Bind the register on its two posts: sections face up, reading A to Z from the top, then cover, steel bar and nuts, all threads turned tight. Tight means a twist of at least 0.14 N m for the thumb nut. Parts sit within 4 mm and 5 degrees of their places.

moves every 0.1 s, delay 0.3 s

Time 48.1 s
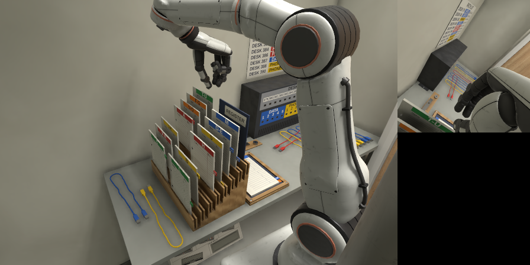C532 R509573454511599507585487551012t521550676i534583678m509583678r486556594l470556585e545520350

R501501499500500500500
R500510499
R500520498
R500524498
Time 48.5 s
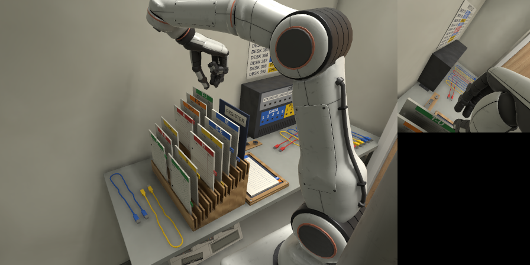C532 R508573454511599507585487551012t521550676i534583678m509583678r486556594l470556585e544521351

R500522498500500500500
R500518498
R500515498t501502500i500497500m500497500
R500508499t501505500i500494500m500495500
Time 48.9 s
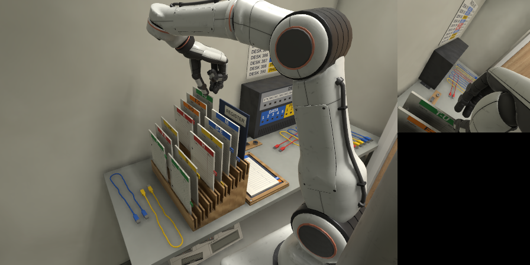C532 R508581454512599507585487551012t521550676i534583678m509583678r486556594l470556585e544521351

Ri500494500m500495500
Rt500504500i500493499m500494499
Rt499500500i500498499m500499500
Rt501510497i499495498m499496498r499501498l500500498
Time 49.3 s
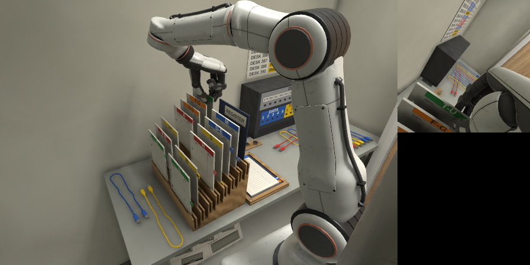C532 R507588453512599507585486551007t521552676i534580679m509580678r486556594l470556585e544521351

Rt502521492i497491496m499492495r500500496l500500496
Rt503529488i497486494m499488493r500500496
Rt503527489r500500496l501501496
Rm499488494r500500496l501501496
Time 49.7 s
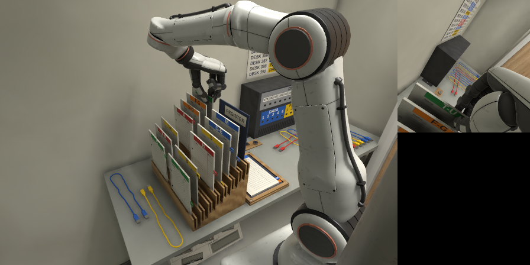C532 R507588453512599507585486551001t521554676i534576678m509577678r486557592l470556583e544521351

Rr500501496
R502499500r500501496l500501497
R503499500r500501496l500501497
hold
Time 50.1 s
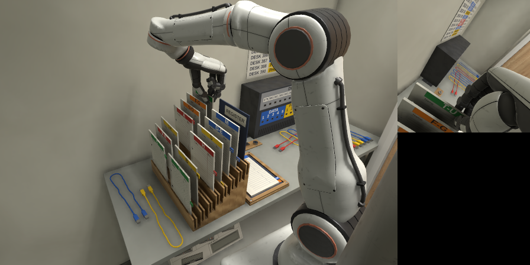C532 R507588453512599507585487551000t521556676i535576678m509576677r486557586l470557578e544521351

Rr499501497l500501497
hold
Rr499502498l500501498
R502496500499500502500
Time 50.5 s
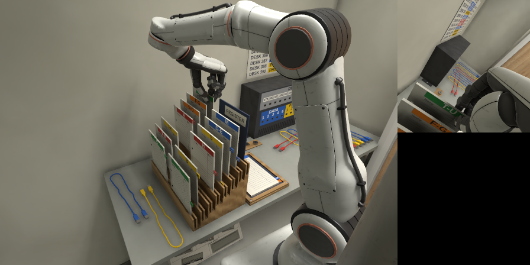C532 R508588453512599507585487551000t521556676i535576678m509576677r486558582l470558575e544521351

R503490501497500505500
R505480501497500507500i496486494r500502499
R505468501498500505500
R507458502498499503500
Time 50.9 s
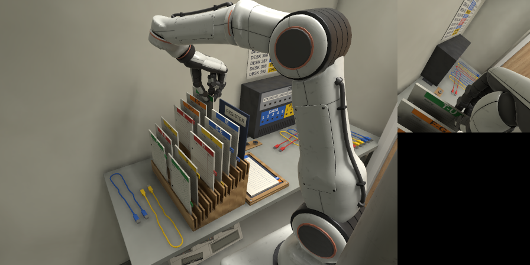C532 R508587453510599505585489551000t521556676i535576678m509576677r486559580l469559572e544521351

R512453505498497503500
R522453508499492503500
R535456512500483501500
R544460514501476500500
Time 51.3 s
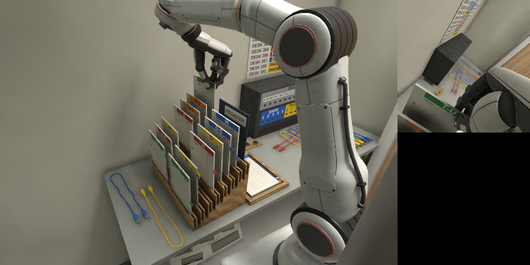C532 R510570455502600501585498553000t521556676i534576678m509576677r486561579l469559572e547520351

R548464516502472499500
R547471517502471500500
R545480519501471500500
R541495522500472501500
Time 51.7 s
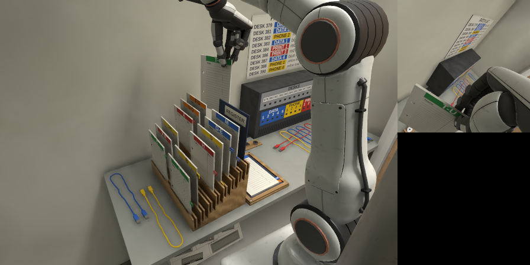C532 R525554461502600500567499574000t521556676i534576678m509576677r486561579l469559572e553518347

R536512525498472502500
R527530522497473502500
R519545515497472502500
R511556507498471502500
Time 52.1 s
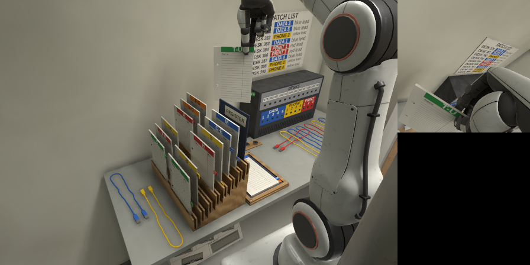C532 R543548470501600499528501596000t521556676i534576678m509576677r486561579l469559572e561517342

R506562501500471502500
R501564496501473502500
R499565493502474502500
R498564492502474502500
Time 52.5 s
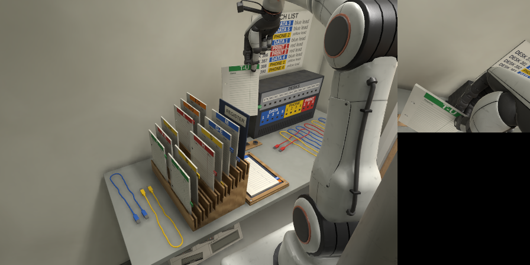C532 R550569476502600493484507599000t521556676i534576678m509576677r486561579l469559572e564517347

R498561491501476502500
R498556492501480501500
R497550494501485501500
R498540495500490501500
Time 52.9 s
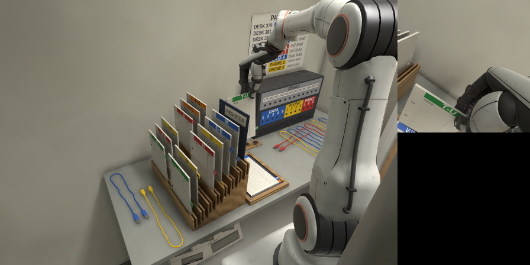C532 R550599474503600496443505582000t521556676i534576678m509576677r486561579l469559572e566518350

R499530496t504527489m499489495
R500518498500499501500
R500508498
hold
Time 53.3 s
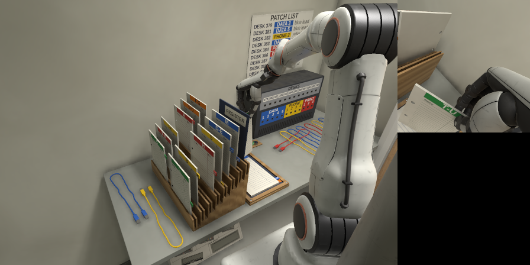C532 R549616473503600497430504572000t521556676i534576678m509576677r486561579l469559572e567520355

hold
Rt503522492i497488496m499491496
R500502499499500501500t501508497i499496498m500496498
R502504500495500505500t500499500i500501500m500501500
R504506502489500510500t500499500
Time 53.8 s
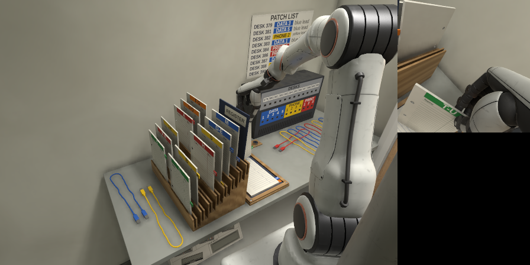C532 R549620472503600498430504572000t521556676i534576678m509576677r486561579l469559572e567520357

R506510503483501515500t500499500i500502500m500502500
R507513504479502518500t500498500i500502500m500502500
R508514504477502520500t500497500i500503500m500503500
R507515504477502521500
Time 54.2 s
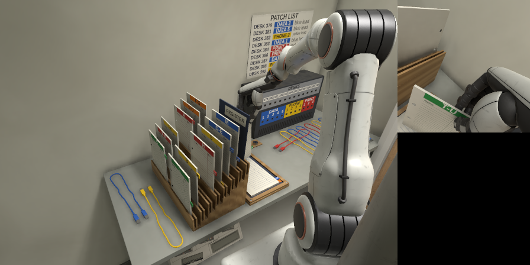C532 R550621472493599486430505571003t521553676i534577678m509578678r486561579l469559572e569522362

R507518504477503522500t500499500i500503500m500502500r500499502l501498503
R507520502478503522500m500502500r500497504l501497504
R506521501478503522500m500501500
R506523501478503522500r500499503l500500502
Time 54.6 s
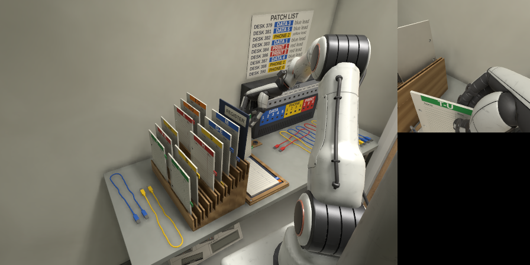C532 R551628473462579452430509571010t521551676i534581678m509581677r486560580l469559573e579541389

R505525501478503522500l500501502
R505525499479503521500t500502500i499497500m500498500r500499510l501499508
R503522498482502518500t500504500i499495500m500496500
R502516499487502513500i499495500l501499505
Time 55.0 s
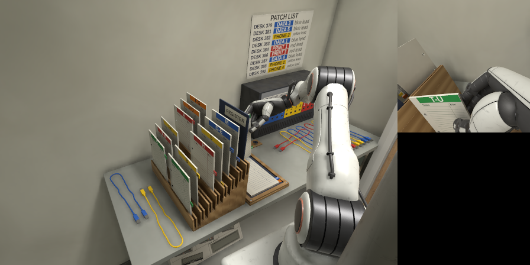C532 R553635473442550435430510570011t521551676i534582678m509582677r486558584l469557577e586559401

R501508499493501507500t500504500i500495500m500496500
Rt500499500i500499499m500496500
Ri500500499m500496500
R500498498499500499500t501510497i499495498m500497498r500500498l500500499
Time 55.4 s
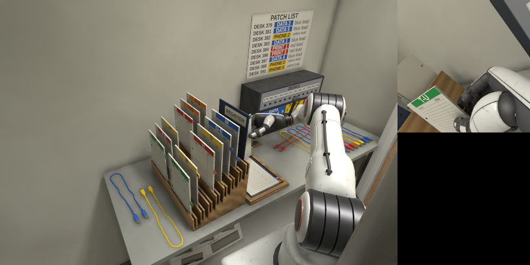C532 R554642473433518429429511570004t521554676i534578678m509579678r486557594l470555584e592581410

R502494498497501498500t503523493i498489497m500494496r500500496l500500496
R506491498495502495500t504530489i497485495m499491495r500500496l501501496
R510494495489504490500t504527489m499488494r500500496l501501496
R513498491483505484500i496485494m499487493r500500496l501501496
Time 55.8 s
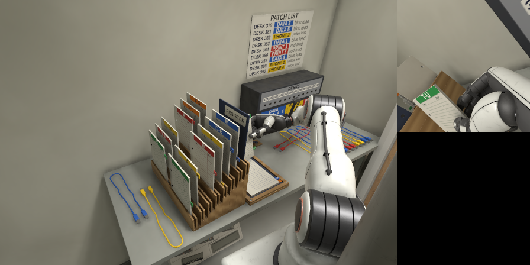C532 R554641473432517428429512570001t521554676i534577678m509576677r486557593l470555584e592582410

R514501488480506481500r500501496
R513501487480507481500m499487494r500501496l500501497
R512502486479507481500r500501496l500501497
R510502486479506480500
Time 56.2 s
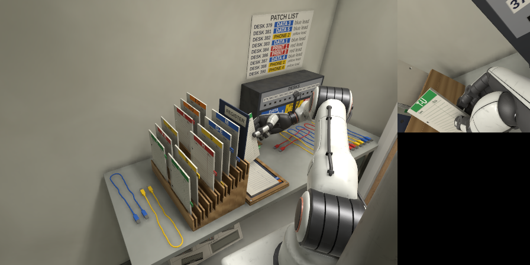C532 R559640471431515430439538569000t521556676i534576678m509577677r486557587l470557578e593575407

R509503486479506480500m498488494r499501497l500501497
R508503485479506481500
R508503485479505481500r499502498l500501498
R507503485479505480500
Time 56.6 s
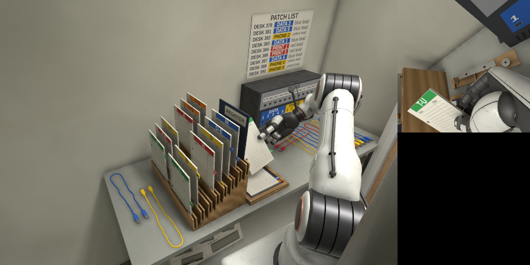C532 R564641465427515433463574556000t521556676i533576678m510577677r486558582l470558575e593564402

R507503485479505480500
R507502485479505482500r500502499
R506502487483504485500
R503501491488503489500
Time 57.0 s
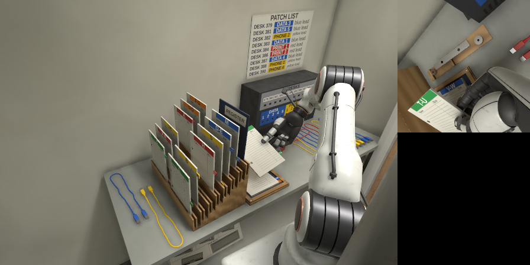C532 R568643459425516436494595531000t520556676i533576678m508577677r486560580l469559572e590558399

R501500495493501494500
hold
hold
R499499498
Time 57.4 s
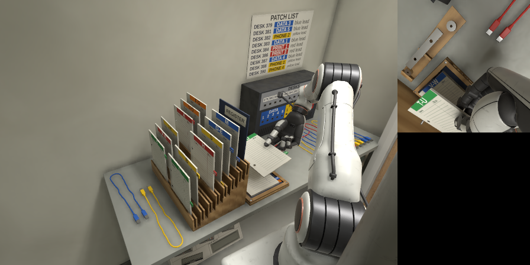C532 R570645455423518439516598509000t520556676i533576678m508577677r486561580l469559572e588556399

R499499498500499501500
hold
hold
hold
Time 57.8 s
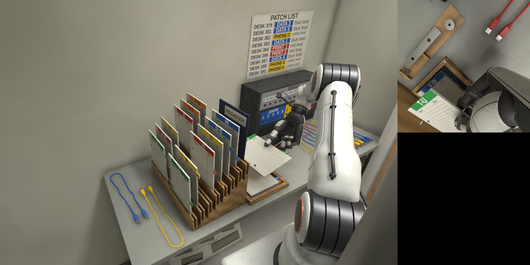C532 R570645455424518438516598508000t520556676i533576678m508577677r486561580l469559572e588556399

hold
R499499498
R498499498
hold
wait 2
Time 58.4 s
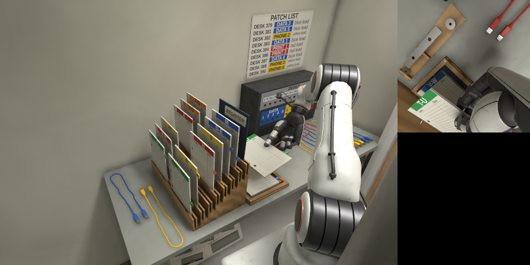C532 R570645455424517437516598508000t520556676i533576678m508577677r486561580l469559572e588556399

R497493496498503500500
R494489493497506500500
R487494490497505503500t505526490i497484493
R482504489496502506500
R483510491496500506500
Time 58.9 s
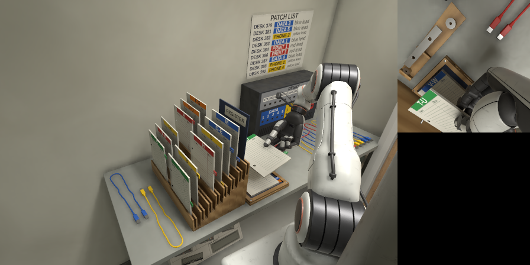C532 R569644454423517438516598507000t520556676i533576678m508577677r486561580l469559572e587555399

R490511494498500504500
R495511496
R497511497
R499508499
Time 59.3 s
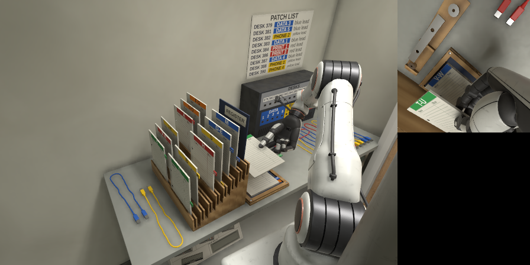C532 R563644451420509441510599501000t521555676i535575678m508577677r486561580l469559572e587554398

R500507499
R501506499500500500500
R501505499
R500503499
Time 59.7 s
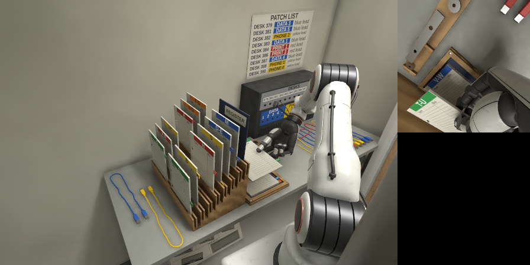C532 R562649450419507441508600500000t521555676i535575678m508577677r486561580l469559572e587556400

hold
hold
Rt506527490i495485494
R500500499
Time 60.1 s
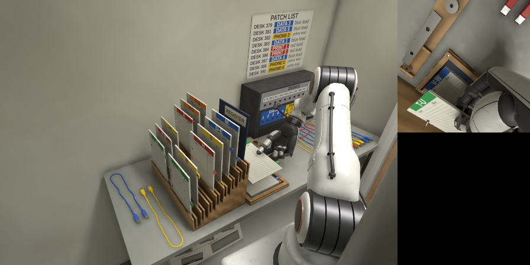C532 R562652450420507441508600500000t521555676i535575678m508577677r486561580l469559572e587558401

R499506498502501497500
R498512497503500493500
R497513497505500489500
R496511497507500487500t505521492i497488495m500491496
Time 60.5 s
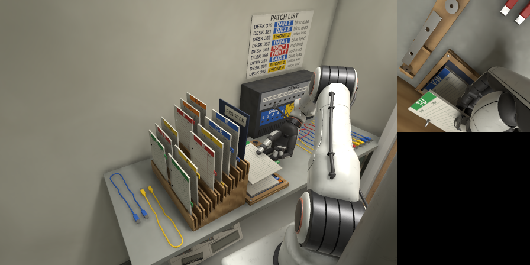C532 R562652450420507441509600500000t521555676i534575678m508577677r486561580l469559572e587558401

R496505497505500491500t502507498i499496499m500497499
Rt500499500i500501500m500500499
Rt500498500m499500499
R497500497t500498500i500501499m499501499
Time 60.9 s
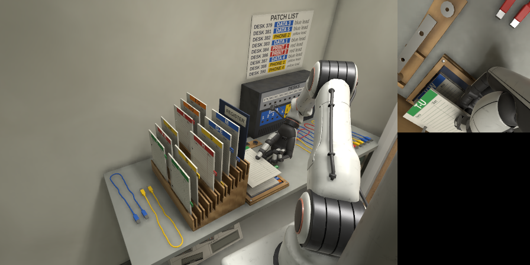C532 R562658450421522442522597507000t521556676i533575678m509578678r486561580l469559572e584553398

Rt501498500i500502500m500502500
Rt501496500i500504500m500505500
Rm500506500
Rt500499500i500502500m500506501
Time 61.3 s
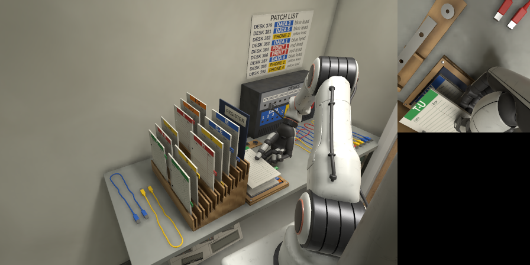C532 R561659450422526443525596509004t520553676i533577678m508578677r486561580l469559572e583551397

Rm500507501
hold
Rm500507502r501500500l499500500
Rm500507502
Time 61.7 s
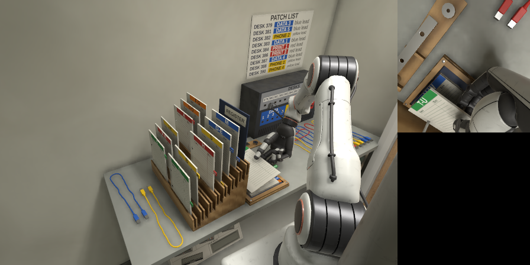C532 R561658450422527443526596510010t521549676i533581678m508580676r486561580l469559572e583550397

Rm500508502
Rr499500500l501500500
R502503498500500501500m501508502
R506504501502500497500
R511506504504499492500
R515507506505499490500m500507502
R518505508506500489500
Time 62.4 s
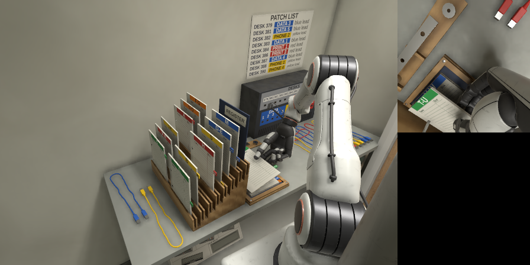C532 R561658450422527443527596510010t521550676i533581678m508581677r486561580l468559572e583550396

R521501509505500491500
R522495509504500493500
R514482505503500495500i500501500m500501500r500499501l501499501
R503467499503500495500i500502500m500495499r500499502l501498505
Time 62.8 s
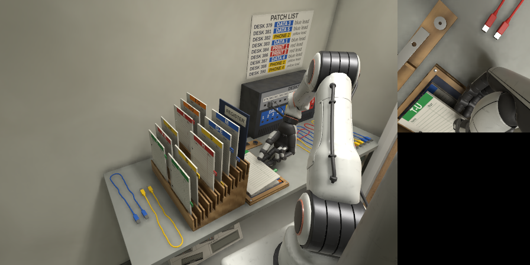C532 R567661453428543446540590517011t521550676i534581678m508584677r486561580l468559572e581547394

R492453492505499492500r500497509
R486446486507499490500r500498506l501498508
R482442484508499488500
R481439483508499487500r500500503l500500504
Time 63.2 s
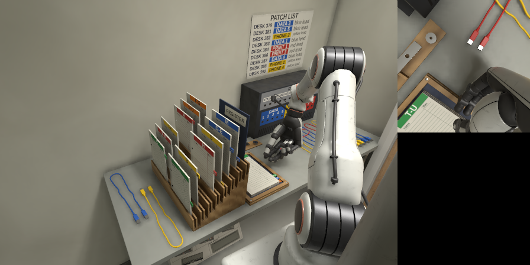C532 R573655456432552449548585522013t521550676i534582678m508587678r486560581l469558574e581542390

R480436482509499486500l501500503
R479433480509499486500r500500503
R477434479508499486500r500500503l501500502
R475436478509498485500r500500503l500500501
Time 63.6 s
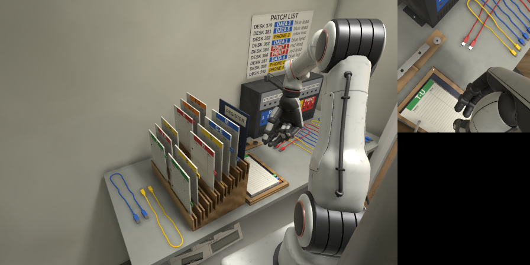C532 R567631450442569456562572532012t521550676i534583678m508584678r486558588l469556581e571525368

R470438476510498483500r500499502
R466443473510499482500r500499502
R465451472510499483500
R464461472510499484500
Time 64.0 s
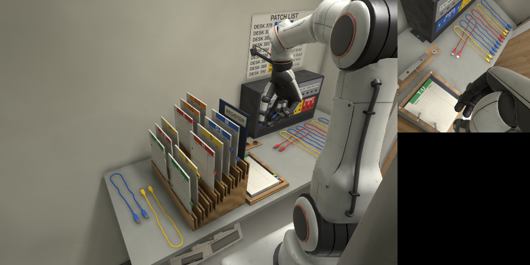C532 R558604442460586469575550543012t521550676i534583678m508584678r486558592l470556584e564516341

R464468472510499484500
R464475473509499485500
R463482473508499485500
R463487473508499485500
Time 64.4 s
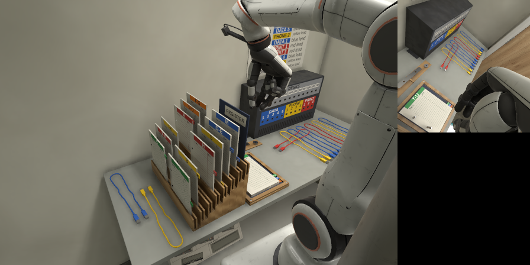C532 R545582430485598486585520549012t521550676i534583678m508584678r486557594l470556584e567516322

R461493472509499485500
R461502471509499485500
R460510470509500484500
R466524472508500485500
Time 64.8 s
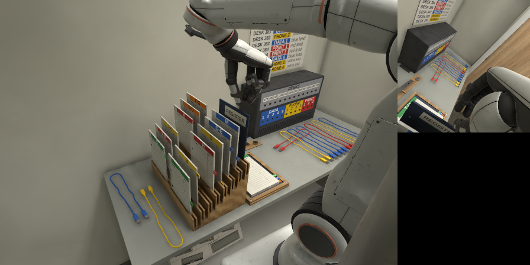C532 R531573419509600503586491551012t521550676i534583678m508584678r486557594l470556584e571516321

R472538475507500486500
R483538483505500490500
R492529492502500495500
R498517496
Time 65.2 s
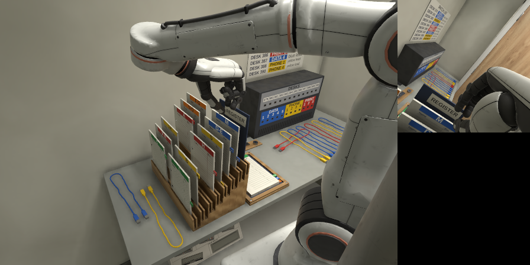C532 R516577406531593520580463547012t521550676i534583678m508584678r486557594l470556584e564515329

R500506499
hold
hold
hold
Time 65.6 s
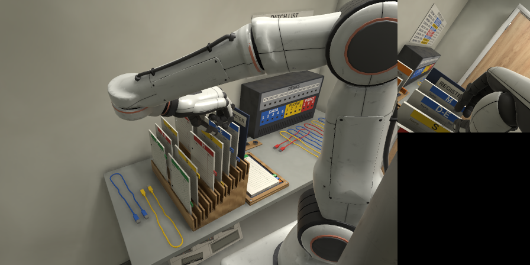C532 R512589402541588525575452545012t521550676i534583678m508584678r486557594l470556584e555516332

hold
R502500500
R502500501
R502500501
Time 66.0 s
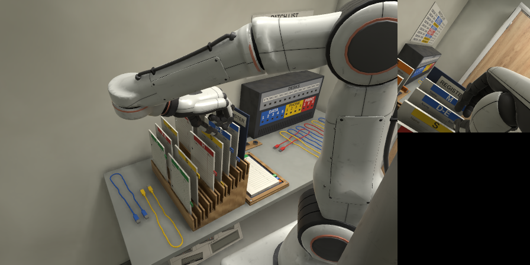C532 R512590402541588524576453545012t521550676i534583678m508584678r486557594l470556584e555516332

hold
hold
R502509500
R503518501500499500500
R503521501
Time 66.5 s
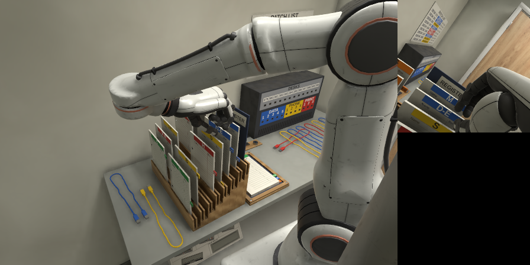C532 R512590402540588524576453545012t521550676i534583678m508584678r486557594l470556584e555516332

R502518500
R500514499
R499512499m501501501
R500511499m501502501
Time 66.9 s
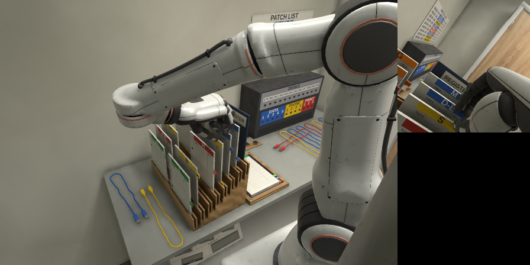C532 R513596402541588525575452546012t521550676i534583678m508584678r486557594l470556584e553516333

R500512499t500502500i500497500m501498501
Rt500505500i500495500m500495500
Ri500495500m500496501
Rt500498500i500494499m500501500
